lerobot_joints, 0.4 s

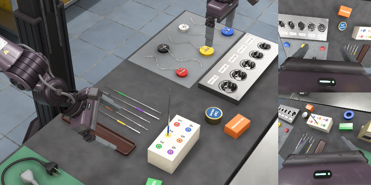R joints 22 69 -38 85 -43 12 64, 544 -357 156, 47 49 -73, 52 -82 -22, 110. L joints 41 -14 1 67 -33 -112 40, 610 74 235, 0 0 -100, 0 -100 0, 110. Torso joints 874. Camera 1108 -977 1053, -45 58 -68, 80 60 -1
{"right_j1.pos": 22.5, "right_j2.pos": 69.0, "right_j3.pos": -37.8, "right_j4.pos": 85.2, "right_j5.pos": -43.4, "right_j6.pos": 12.3, "right_j7.pos": 64.0, "right_grip.pos": 100, "left_j1.pos": 41.1, "left_j2.pos": -14.5, "left_j3.pos": 1.0, "left_j4.pos": 66.6, "left_j5.pos": -33.0, "left_j6.pos": -111.6, "left_j7.pos": 40.0, "left_grip.pos": 100, "t1.pos": 874.1}

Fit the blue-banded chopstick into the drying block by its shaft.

{"right_j1.pos": 34.2, "right_j2.pos": 59.1, "right_j3.pos": -50.7, "right_j4.pos": 79.3, "right_j5.pos": -37.9, "right_j6.pos": 11.8, "right_j7.pos": 50.4, "right_grip.pos": 100, "left_j1.pos": 41.0, "left_j2.pos": -14.6, "left_j3.pos": 0.9, "left_j4.pos": 66.8, "left_j5.pos": -33.0, "left_j6.pos": -111.7, "left_j7.pos": 40.1, "left_grip.pos": 100, "t1.pos": 874.5}
